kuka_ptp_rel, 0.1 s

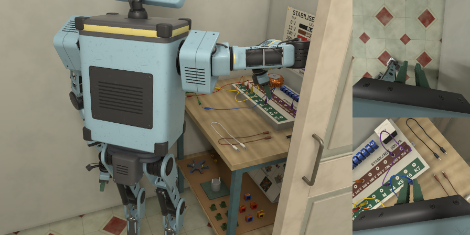R joints 113 73 -123 117 -116 83 -56, 382 -468 969, 9 -39 -92, -97 -23 0, 10. L joints 31 25 -123 62 30 -41 33, 33 288 473, -15 21 -97, 88 47 -4, 20. Torso joints 510. Base. Camera -1054 -537 1682, 80 30 -52, 34 -94 -2

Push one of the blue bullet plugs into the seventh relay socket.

R: PTP_REL {A1 -1.72, A2 -0.16, A3 0.15, A4 -1.07, A5 -3.39, A6 1.42, A7 1.51}
R: GRIP(0.0)
L: PTP_REL {A1 0.25, A2 0.19, A3 0.06, A4 0.41, A5 -0.27, A6 -0.21, A7 0.19}
SET_torso({t1 -1.0})
